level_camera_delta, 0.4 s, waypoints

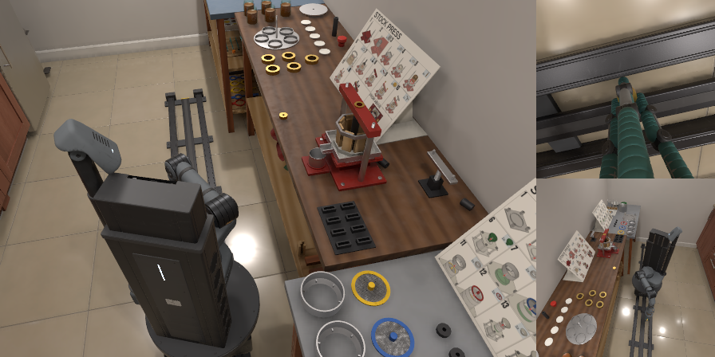R -413 1604 1160, 0 100 0, -67 0 74, 27. Base. Camera 1648, -1 72 69, 100 1 0

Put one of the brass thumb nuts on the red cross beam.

R504347508500505500490 B500500500
